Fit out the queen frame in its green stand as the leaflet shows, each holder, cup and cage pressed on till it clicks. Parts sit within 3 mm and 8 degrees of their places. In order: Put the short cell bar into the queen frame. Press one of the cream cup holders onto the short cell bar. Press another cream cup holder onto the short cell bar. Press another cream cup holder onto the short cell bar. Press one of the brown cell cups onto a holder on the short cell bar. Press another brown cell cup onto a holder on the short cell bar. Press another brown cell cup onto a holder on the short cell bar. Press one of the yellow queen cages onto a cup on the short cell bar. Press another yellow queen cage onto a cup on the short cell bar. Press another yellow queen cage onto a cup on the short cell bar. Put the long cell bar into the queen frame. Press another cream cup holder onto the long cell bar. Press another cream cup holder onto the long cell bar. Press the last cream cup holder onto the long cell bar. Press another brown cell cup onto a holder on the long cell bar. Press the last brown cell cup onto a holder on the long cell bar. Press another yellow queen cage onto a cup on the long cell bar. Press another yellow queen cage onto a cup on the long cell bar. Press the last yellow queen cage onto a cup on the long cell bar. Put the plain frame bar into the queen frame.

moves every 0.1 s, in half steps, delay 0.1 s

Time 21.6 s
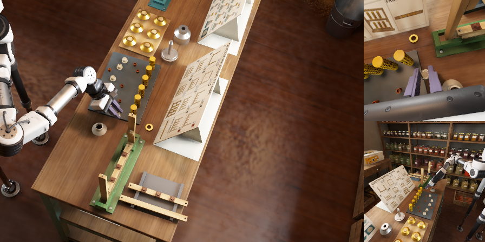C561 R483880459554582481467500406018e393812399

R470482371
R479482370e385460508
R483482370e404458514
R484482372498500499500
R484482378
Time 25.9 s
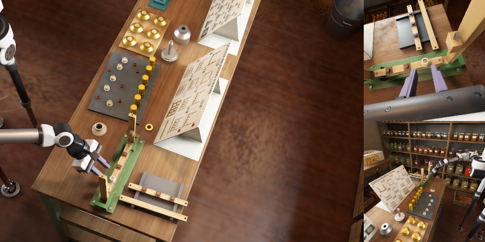C561 R475873403558579479466500406031e354802402

R500504555501508503500
R502506577499512502500
R502508600499518502500
R503508615501522503500e588524483
R505508609501522503500e599518483
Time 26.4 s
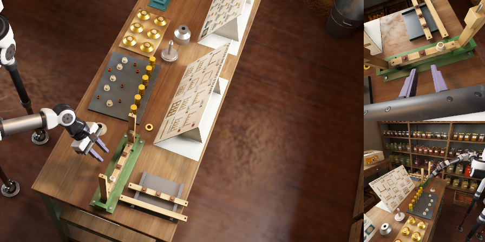C561 R474874423554580473455500411031e366808399

R503508592501520503500e600520492
R500506568502516501500e581514498
R502504551502512501500e565512501
R502504556501512503500
R501508572501514503500
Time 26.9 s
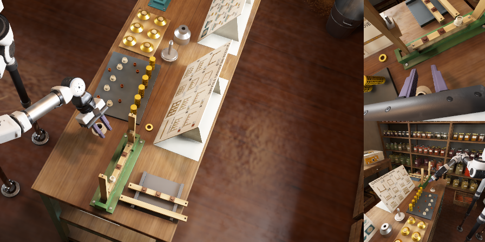C561 R474875443548581466442501419031e388812398

R501508597501518503500
R501508614501522503500e664514547
R503506611502520501500e662470565
R502506594500518500500e640438573
R502504568500512500500e599448563
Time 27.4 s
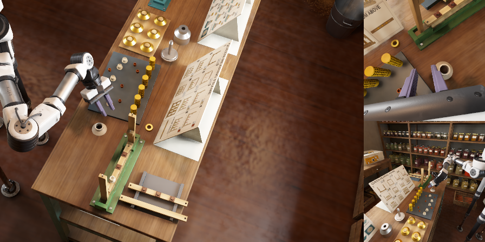C561 R474877469541582459429500430031e426809411

R502504549502508501500e563474545
R501518540502506501500e551490543
R500530536502506501500e548490544
R501534523e533500528
R501530511
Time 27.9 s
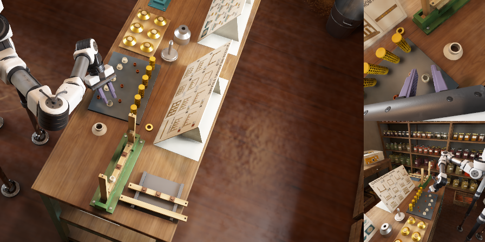C561 R474882482537582457424500435031e440805423

R499520502
R499510502
hold
hold
hold
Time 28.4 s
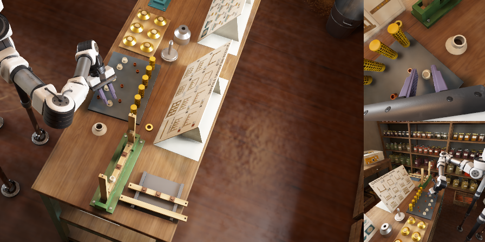C561 R474885482537582457424500435031e441807423

R501514498
R501526498
R500526500
R500520500
hold
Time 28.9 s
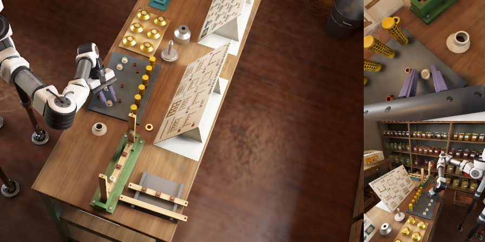C561 R474890482537583457424500435031e442810424

hold
hold
R500500500499500502478
hold
hold
hold
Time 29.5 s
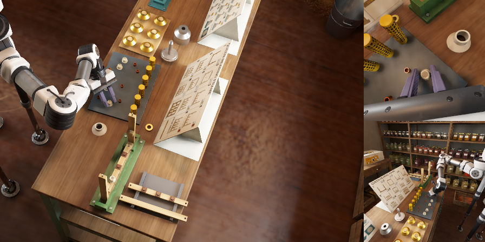C561 R474891482536583457424500435020e442810424

hold
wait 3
R498476499
R499454496
R501454485500498500500
R501468473500496500500
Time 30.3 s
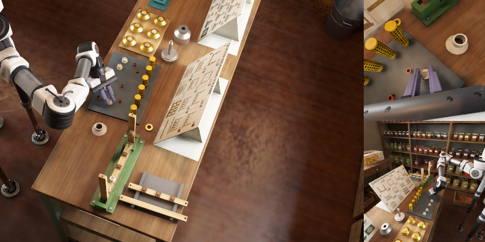C561 R474886482536583457424500435018e441807423

R501480458500492500500
R503486442500490500500
R505486415500484500500
R506484394500478500500
R504484396500476500500e363452449
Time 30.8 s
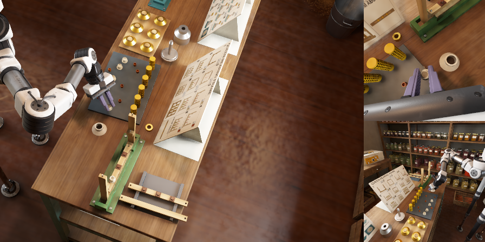C561 R475880468540583460430500429018e425799412

R502486412501478498500e381458470
R503490436500484500500e415472484
R502492450500488500500e432488488
R502492444500486500500e420512481
R502488425500480500500e400512483
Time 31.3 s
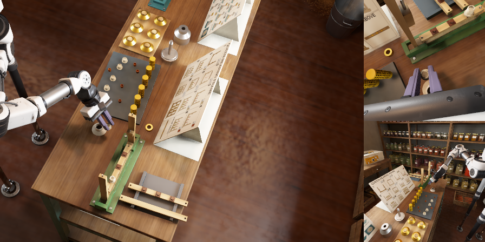C561 R476877446547583469444500417018e392791402

R503486404501478498500e391498492
R504484396499476497500e393510498
R504486408498480499500e417510501
R503490429500486500500
R505492449500490500500
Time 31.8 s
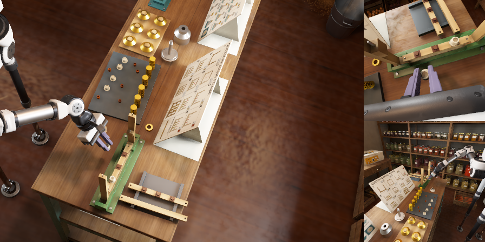C561 R478873424552582477460500408018e371793401

R512496460500492500500
R532504462
R553510463500498500500
R549514472500498500500
R536512482
